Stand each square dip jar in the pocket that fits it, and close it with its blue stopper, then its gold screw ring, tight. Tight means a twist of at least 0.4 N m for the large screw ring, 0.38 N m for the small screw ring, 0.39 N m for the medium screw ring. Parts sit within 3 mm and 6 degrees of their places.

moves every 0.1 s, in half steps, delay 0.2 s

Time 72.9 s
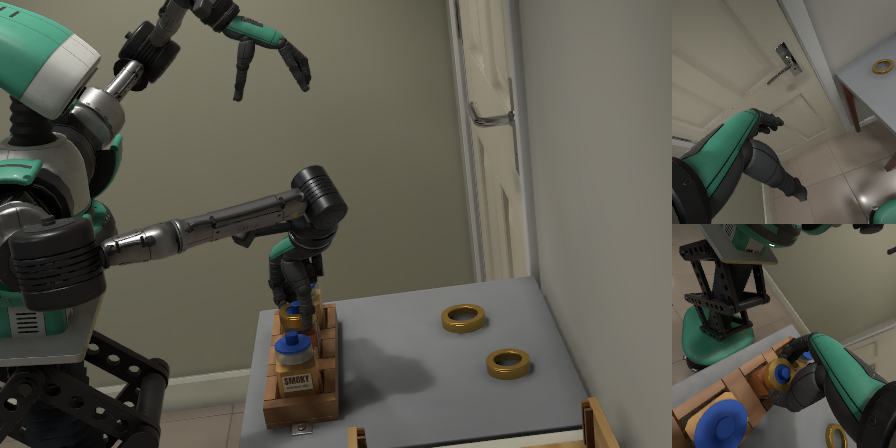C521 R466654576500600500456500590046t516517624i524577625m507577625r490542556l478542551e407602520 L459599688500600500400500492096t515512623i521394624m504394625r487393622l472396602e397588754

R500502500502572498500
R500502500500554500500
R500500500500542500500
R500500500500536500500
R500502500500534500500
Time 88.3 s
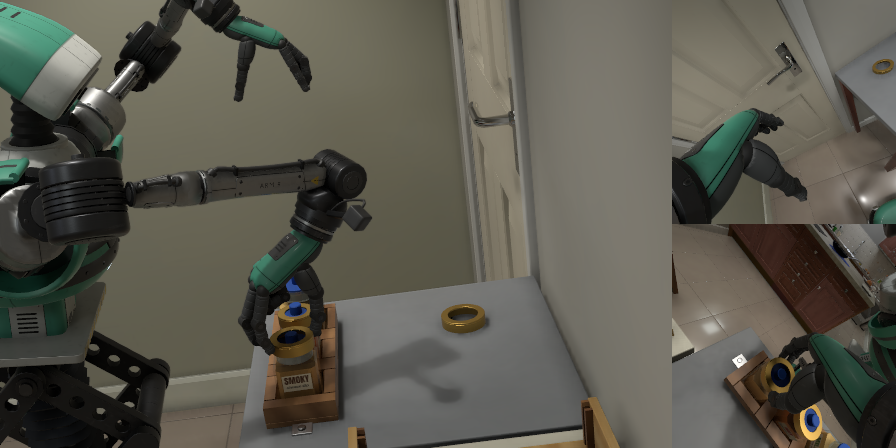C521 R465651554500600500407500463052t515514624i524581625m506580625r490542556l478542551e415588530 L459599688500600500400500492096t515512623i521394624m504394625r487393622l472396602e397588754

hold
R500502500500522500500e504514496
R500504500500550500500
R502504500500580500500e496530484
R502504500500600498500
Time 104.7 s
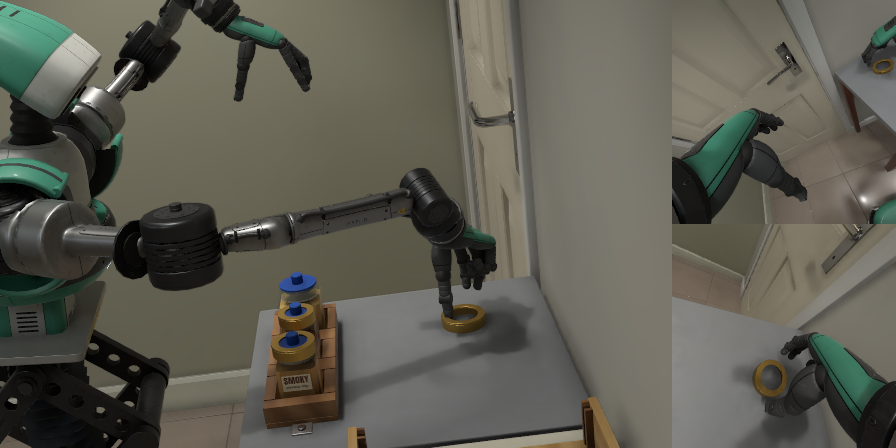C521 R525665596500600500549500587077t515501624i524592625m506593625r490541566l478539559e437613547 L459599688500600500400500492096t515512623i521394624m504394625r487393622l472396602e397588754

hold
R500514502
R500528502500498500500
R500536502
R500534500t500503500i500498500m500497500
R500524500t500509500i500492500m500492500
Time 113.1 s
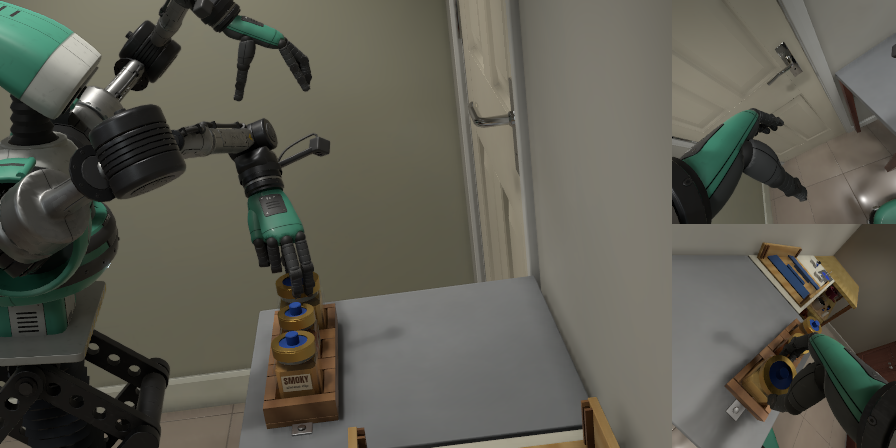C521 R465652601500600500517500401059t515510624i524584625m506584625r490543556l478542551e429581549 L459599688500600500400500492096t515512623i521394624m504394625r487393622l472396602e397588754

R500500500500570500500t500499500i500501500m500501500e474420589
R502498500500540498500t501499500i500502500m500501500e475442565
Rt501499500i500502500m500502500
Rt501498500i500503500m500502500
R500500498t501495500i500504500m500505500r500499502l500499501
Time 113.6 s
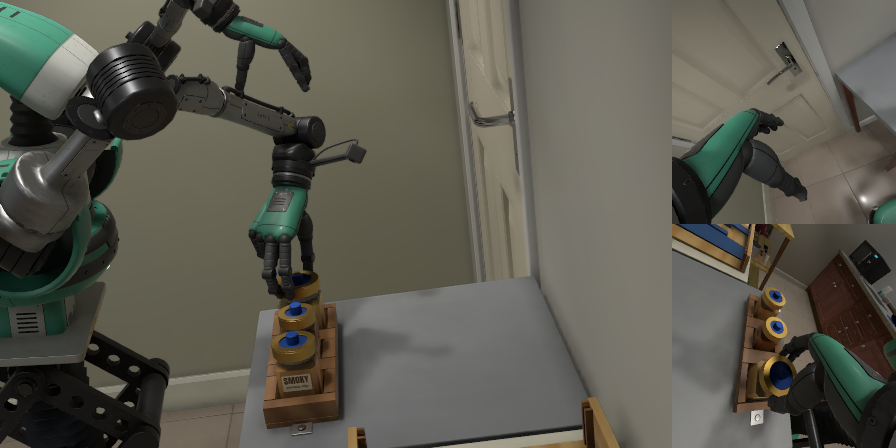C521 R465652601500600499456500410063t514508624i524586626m506585625r490543556l478542551e427567568 L459599688500600500400500492096t515512623i521394624m504394625r487393622l472396602e397588754

Rm500504500r500498504l500499503
Rt501497500m500502500r500499503l500499504
R500492500500482500500i499500500r500499506l501498506
R500486500500458500500
R500482500500428500500r500500504l500500503
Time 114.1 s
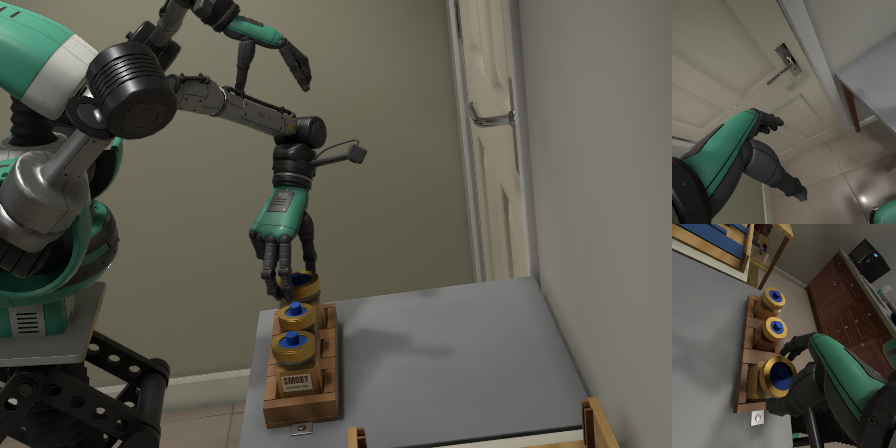C521 R465652601500600500457500410071t515504624i524590626m506590625r490541559l478541554e427567569 L459599688500600500400500492096t515512623i521394624m504394625r487393622l472396602e397588754

R498486498500404502500r500500502l500500502e477492452
R498490498500390502500r500500502e482518420
R498496498500386500500e486542396
R500502498500386500500e482560388
R500500500502388500500r500499501e468566385
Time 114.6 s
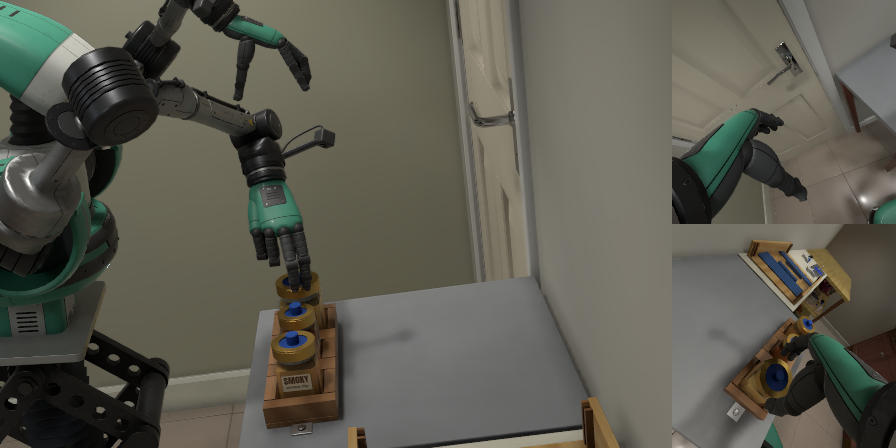C521 R465649601499600500529500404071t515503624i523590626m506590625r490541565l478540559e422565559 L459599688500600500400500492096t515512623i521394624m504394625r487393622l472396602e397588754

R500500500502388500500e454578383
R500498500502386498500
R500500500500386498500e432596397
R500500498500386500500
R502500498502390500500l501499501
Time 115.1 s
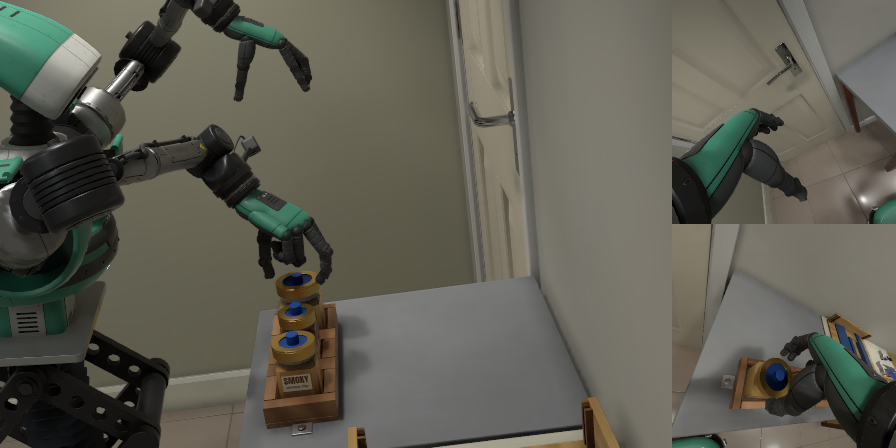C521 R465649600500600500596500472071t515503624i523590626m506590625r490540566l478540559e413583530 L459599688500600500400500492096t515512623i521394624m504394625r487393622l472396602e397588754

R504500500502394500500
R504500500502398500500
R504500500502400500500
R504500500504400500500
R504500500502400500500
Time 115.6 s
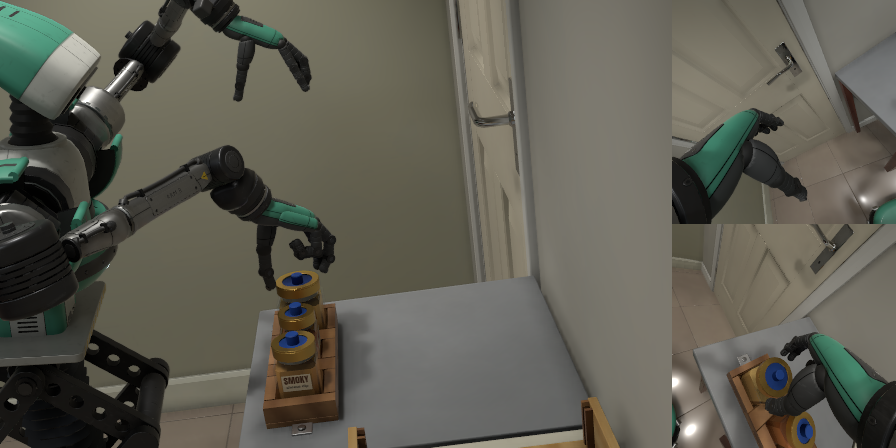C521 R465649600500600499584501554071t515503624i523590626m506590625r490540566l479539560e399601516 L459599688500600500400500492096t515512623i521394624m504394625r487393622l472396602e397588754

R504500502502398500500
R504498502500392500500
R502500502500388500500
R502500504500386500500e581484554
R500502504500386502500
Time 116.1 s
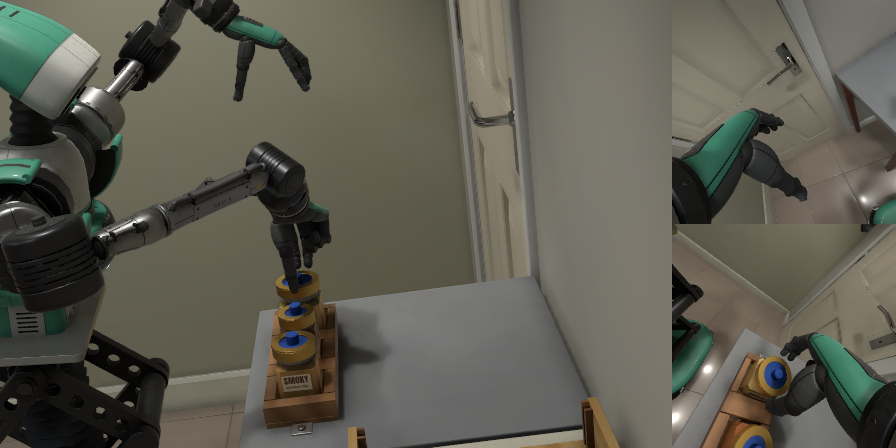C521 R466649600500600499501501600071t515503624i523590626m506590625r490540566l479539560e406602519 L459599688500600500400500492096t515512623i521394624m504394625r487393622l472396602e397588754

R500504504500386500500e579482572
R498510502500390500500
R500516502500406500500
R500518500498428500500t500504500i500498500m500497500
R500516500498460500500t500506500i500496500m500495500
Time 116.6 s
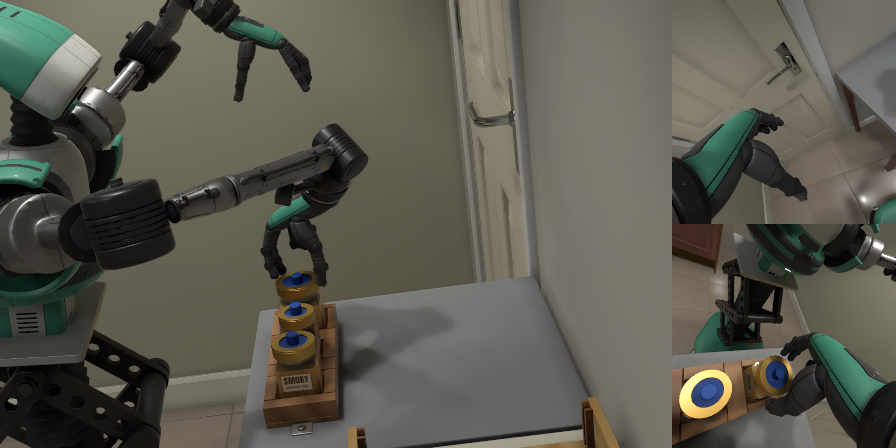C521 R466650601500600501418500557071t515503624i523590626m506590625r490540566l479539560e425598534 L459600688500600500400500492096t515512623i521394624m504394625r487393622l472396602e397588754

Rt500506500i500496500m500495500
R498504498500498500500t500506500i500501500m500495500
Rt500501500i500499500m500499500e498490500
Rt500506500i500497500m500498500r500501499l500501499
Rt501513499i500493500m500495499r500500497l500500497
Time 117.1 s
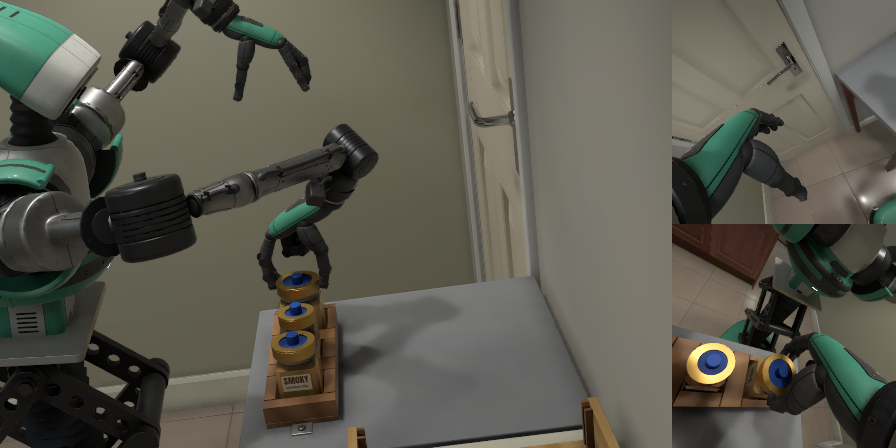C521 R466653601500600501406499534062t515509624i523588625m506585625r490540566l479539560e431600541 L459599688500600500400500492096t515512623i521394624m504394625r487393622l472396602e397588754

R500500500t501518499i500491500m500492499l501500497
R500500498500512500500t502525497i499488500m500488498r500500497l501500497
R500500498500534500500t502527496i499486500m500487498r500500497l501501497
R500500498500562498500t502529495i498484499m500484497r500500497
R500500498500586498500t503528495r500500497l500500498
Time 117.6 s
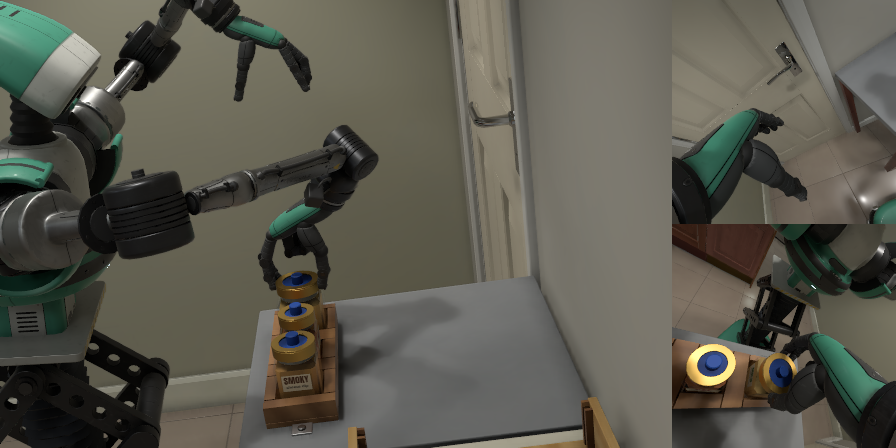C521 R466653601500600500408499539059t515512624i524587626m506584625r490540563l479539556e430599541 L459599688500600500400500492096t515512623i521394624m504394625r487393622l472396602e397588754

R502500498500602500500t503527495m500485497r500500497l500500498e437506435 Le500500500
R502500498500606500500t503526496i499486499m500487498l500500498
R500500498500608500500t503524496i499487499m500488498r500501498l500501498
R500500498500608500500t502522496i499488499m500489498e419510444
R498500498502608500500t502521497i498490499m500490498r500501498l500501499
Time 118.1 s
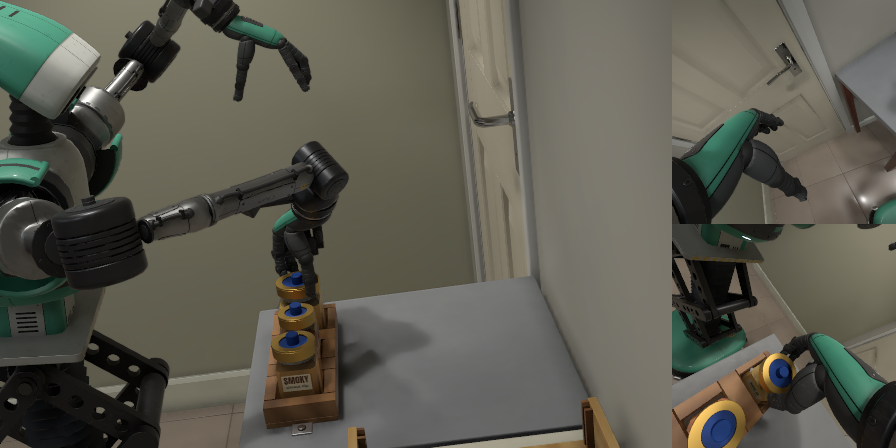C521 R466653600500600499464501593058t515511625i524586626m506583625r491540559l479540553e418600527 L459599688500600500400500492096t515512623i521394624m504394625r487393622l472396602e397588754

R498500500502606500500t502519498m500491499r499501499l500501499
R498500500500604500500t502517498i498492500m500492499
R498500502500600500500t502516498i499493500m501493499r499501499
R498500502500600500500r500502499
R496502502500600502500t502518498i499492500
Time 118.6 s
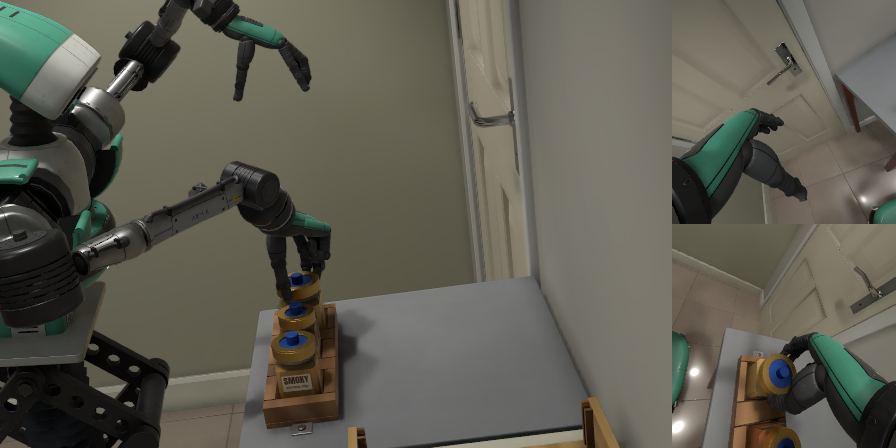C521 R466653600500600499553500585059t515510624i523585625m506583625r490541557l478541551e400604516 L459599688500600500400500492096t515512623i521394624m504394625r487393622l472396602e397588754

R498502502498602502500t503521498i499491500m500491499
R498502502498606500500t504522498i499490500m500490499
R498502502498608500500t505528496i499488499m500487498
R500502502498608502500t505531494i499486498m500486497e585442564
R500502502496604502500
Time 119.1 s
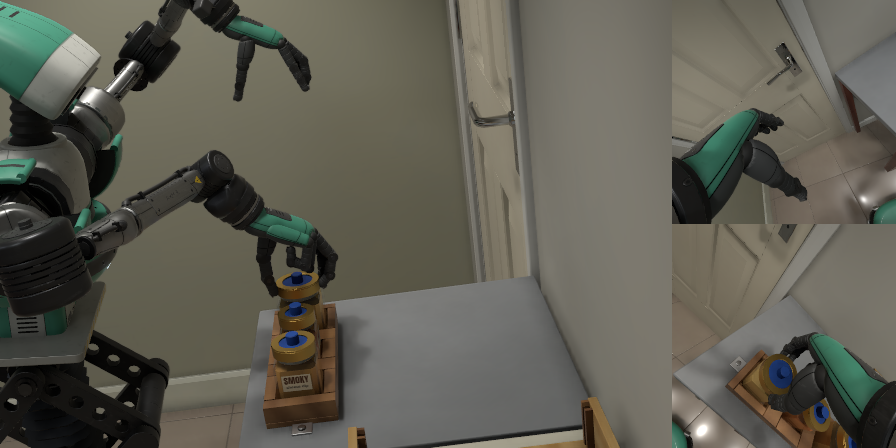C521 R465653600500600501599500512059t514511624i524585626m506583625r490543556l478541551e403601518 L459599688500600500400500492096t515512623i521394624m504394625r487393622l472396602e397588754

R500502500496588502500i498486499e574452575
R500502502496568500500t506531494
R502502500498552500500
R502502500498546502500
R502502500498542502500
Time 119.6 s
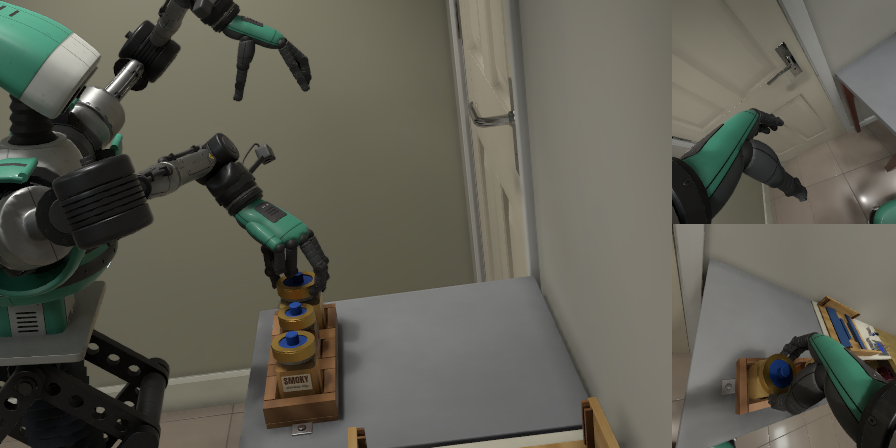C521 R465653600501600501581500442058t514511624i524585625m506583625r490543556l478541551e420590533 L459599688500600500400500492096t515512623i521394624m504394625r487393622l472396602e397588754

R502502502498538502500e525488536
R502500502498528502500
R502500502498520502500
R502502500498516502500t508531494
R500500500500500500500
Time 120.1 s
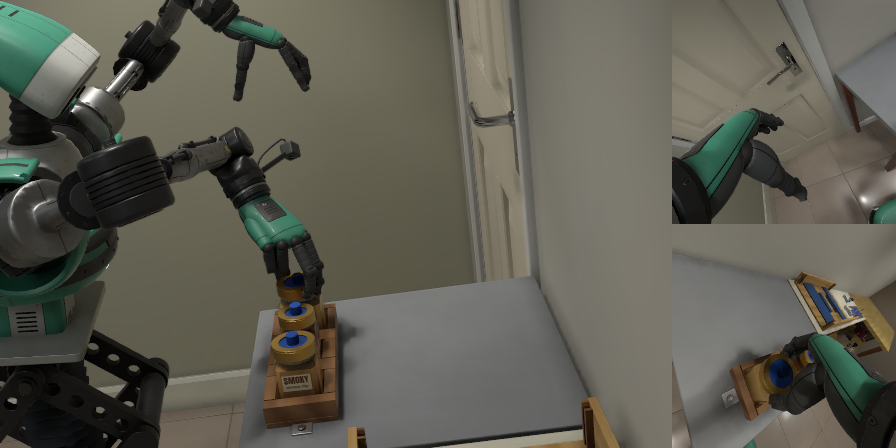C521 R465653600501600501561500420058t513511624i524585625m506583625r490543556l478541551e426588540 L459599688500600500400500492096t515512623i521394624m504394625r487393622l472396602e397588754

hold
Rt510531494i498485499
hold
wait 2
R502500500498504502500t509543487i498479497m499479495
R502500500498506502500t509546486i498477497m499478495
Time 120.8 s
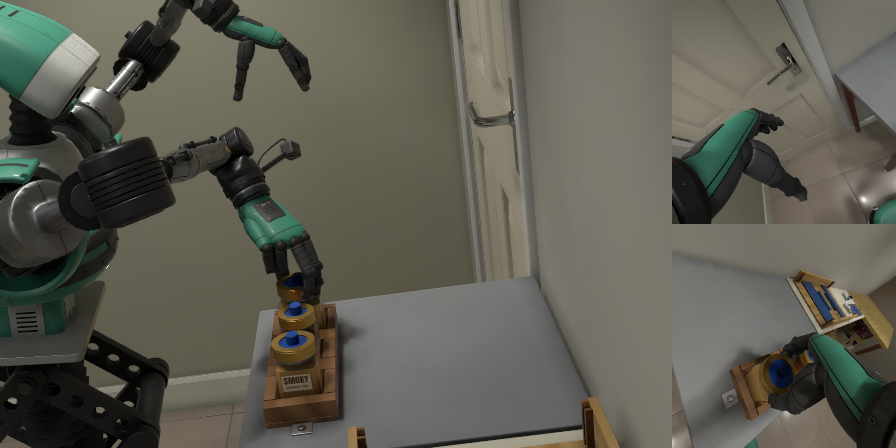C521 R465653600501600501560500420058t514511624i524585625m506583625r490543556l478541551e426588540 L459599688500600500400500492096t515512623i521394624m504394625r487393622l472396602e397588754

R502500500500510502500t510548484i498474496m499476494
R502500500500512500500
R502500500498512500500
R502500500498512502500t511547484i497476496
R502500500498510502500t512544487i497477497m500478495
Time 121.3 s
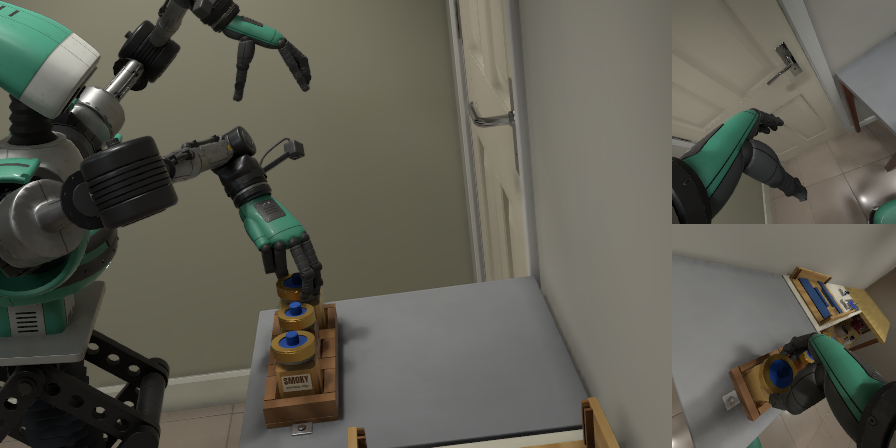C521 R465653600501600501557501418057t513512624i524584625m506583625r490543556l478541551e427588541 L459599688500600500400500492096t515512623i521394624m504394625r487393622l472396602e397588754

R502500500498510502500t513541488i497479497m499479495
Rt514539490i497480498m499480496
R502500500500508502500t515536491i496482498m499481496
R500500500500500500500t515535492i496483498m499482497
Rt516535492
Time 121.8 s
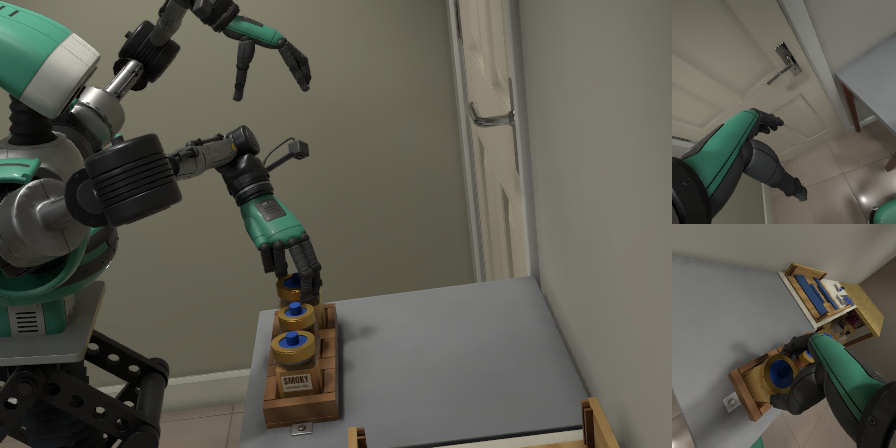C521 R465653600501600501552500415057t511512624i525584625m506583625r490543556l478541551e428588542 L459599688500600500400500492096t515512623i521394624m504394625r487393622l472396602e397588754

Rm499482496
hold
hold
R502500500498498502500t513530494i498485499m499485497
R502500500498492502500t506513499i499494500m500494499
R502498500500494502500t499500500i500501500m500501500
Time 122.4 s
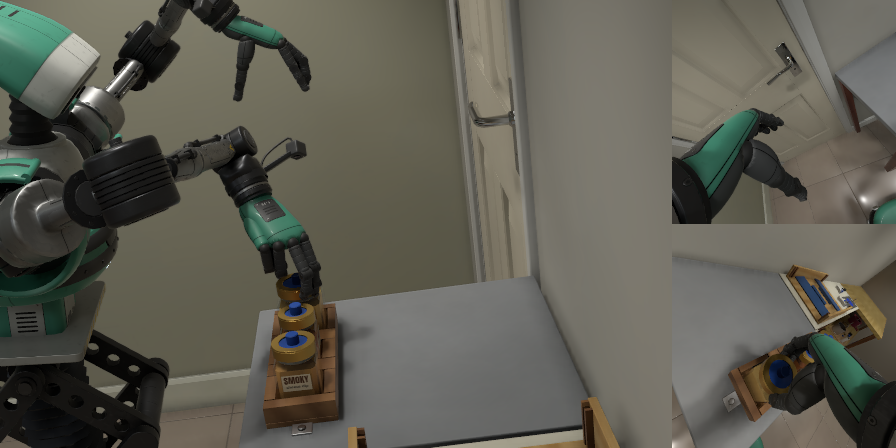C521 R465653600502600501554500416057t513511624i523584625m506583625r490543556l478541551e427588542 L459599688500600500400500492096t515512623i521394624m504394625r487393622l472396602e397588754

Rt499499500i500501500
R502498502t499499500i500502500m500502500
R500496502t500499500i500502500m500502500
Rt501497500i500504500m500505500
Rt502491499i500507500m501508500r500498503l500499504
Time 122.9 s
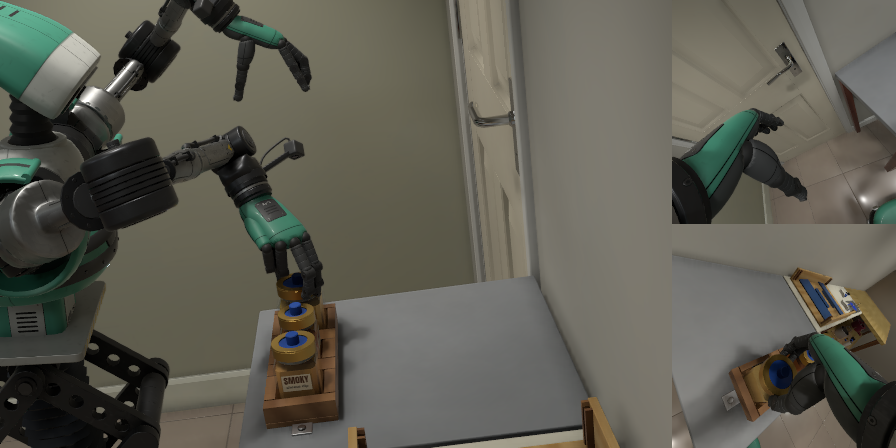C521 R465653600501600501557500418062t512508624i523587626m506585625r490543556l478541551e427588541 L459599688500600500400500492096t515512623i521394624m504394625r487393622l472396602e397588754

Rt502494500i500505500m501506500r500498506l500499503
Rt501497500i500501500m500502500r500499504l501498506
Rt501501500i500497500m500498500r500500502l501499504
R500492500t501502500r500500502l500500503
R500476500l500500502e492482502
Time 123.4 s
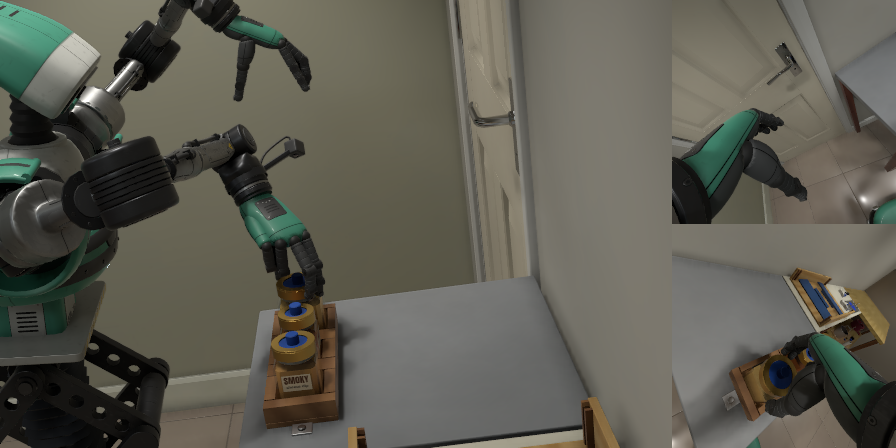C521 R465652600501600501557500418076t514502624i523593626m506592625r490541560l478540554e427588541 L459599688500600500400500492096t515512623i521394624m504394625r487393622l472396602e397588754

R500452500t500493500i500507500m500507500r500500502l500500502e484466502
R500426500t500489500i500510500m500511500r500500502e472446503
R500408500i500509500r500500502e468442507
R500404500r500500502e464440509
R500416500498500500500e470454509
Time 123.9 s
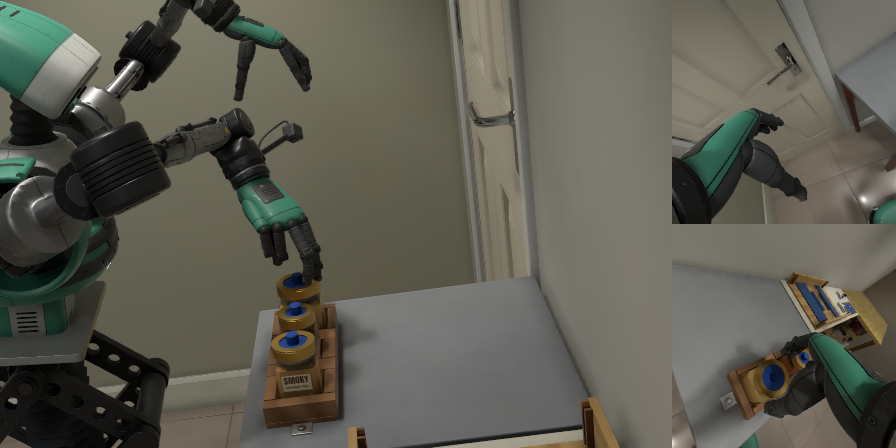C521 R465644600501600501557500418085t515497624i524597626m506597626r490541563l478539559e424582541 L459599688500600500400500492096t515512623i521394624m504394625r487393622l472396602e397588754

R500436500r500499501e480470506
R500464500
R500484500
hold
hold
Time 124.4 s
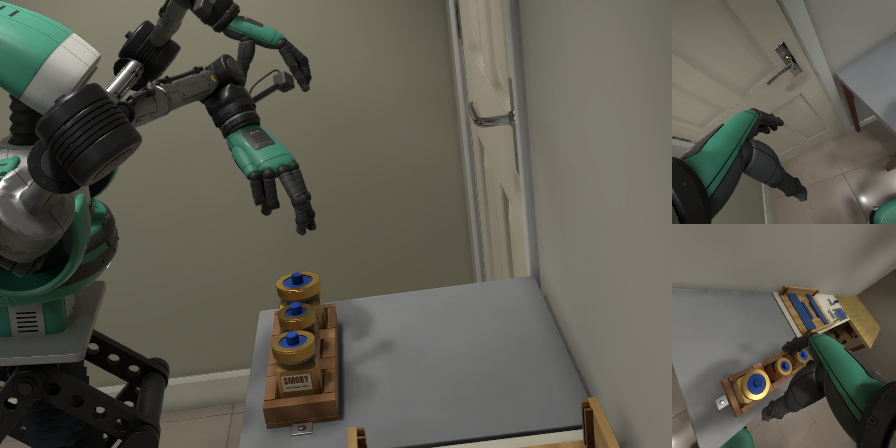C521 R465625600501600500557500418094t515492624i524601626m506601625r490540566l478540559e417572543 L459599688500600500400500492096t515512623i521394624m504394625r487393622l472396602e397588754

hold
hold
hold
hold
hold
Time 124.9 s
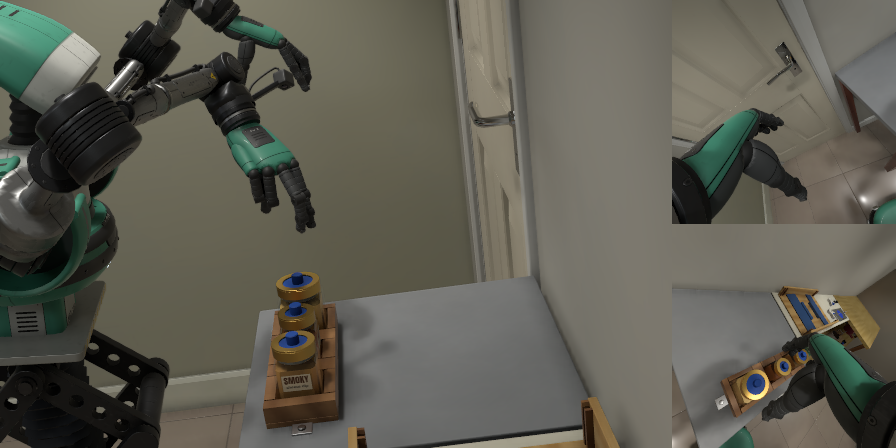C521 R465625601501600500557500418094t515492624i524601626m506601625r490540566l478540559e417572543 L459599688500600500400500492096t515512623i521394624m504394625r487393622l472396602e397588754

hold
hold
hold
hold
hold
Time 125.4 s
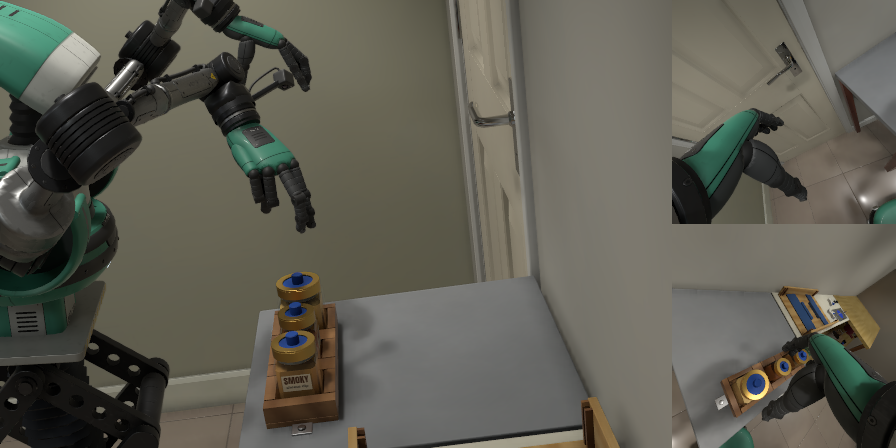C521 R465625600501600500557500418094t515492624i524601626m506601625r490540566l478540559e417572543 L459599688500600500400500492096t515512623i521394624m504394625r487393622l472396602e397588754

done
